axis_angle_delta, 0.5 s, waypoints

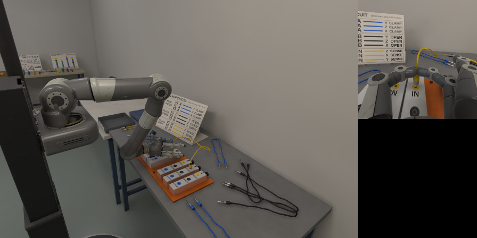R 594 -4 981, 99 -5 -12, -5 -100 1, 0, tips 0 -13 158, 30 95 176, 0 9 161, -30 96 176. Base. Camera -30 -865 1619, 56 72 -41, 80 -60 3

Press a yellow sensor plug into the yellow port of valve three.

position: 1.4 -0.1 -1.5; rotation: 0.08 -0.97 -0.22 2.4; gripper: 0.0; thumb: 0.0 1.6 -1.1; index: 0.0 0.0 0.0; middle: 0.0 -2.6 -1.9; ring: 0.0 0.0 0.0
base: 0.0 0.0 0.0
